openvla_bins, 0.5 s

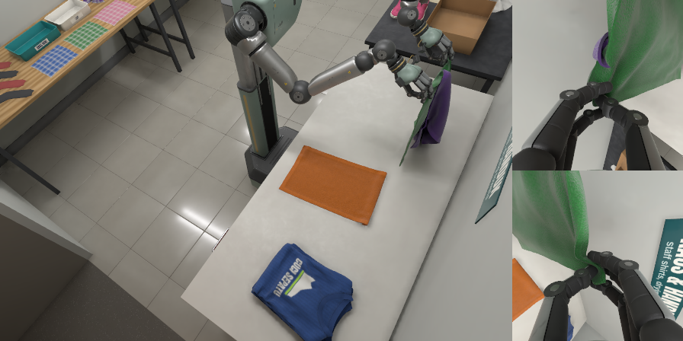R 630 -277 1235, 73 66 17, 36 -16 -92, 1, tips 0 -9 143, 23 -5 144, 0 9 149, -23 -7 141. L 758 -448 1329, 75 63 20, -39 18 90, 0, tips 0 5 142, 23 11 141, 0 -13 150, -23 7 141. Base. Camera 2266, -14 -52 -84

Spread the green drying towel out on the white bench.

98 134 182 134 118 133 0 128 128 128 128 128 128 128 128 128 128 128 128 99 133 183 132 122 138 0 128 128 128 128 128 128 128 128 128 128 128 128 128 128 128
